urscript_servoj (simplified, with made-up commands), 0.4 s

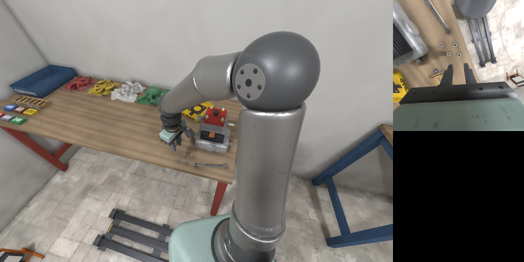R joints 5 16 31 120 -12 47 -14, 421 157 131, 0 0 -100, -73 69 0, 26. Torso joints 470. Head -10 48. Camera 10 137 679, 65 -11 -75, -17 -99 0
servoj([0.0855, 0.2820, 0.5424, 2.0998, -0.2024, 0.8134, -0.2356])
rq_move(194)
set_torso([0.470])
set_head([-0.1706, 0.8439])

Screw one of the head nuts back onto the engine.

servoj([0.0114, 0.4676, 0.4799, 2.1642, -0.3794, 0.5944, -0.2506])
set_head([-0.1730, 0.8437])
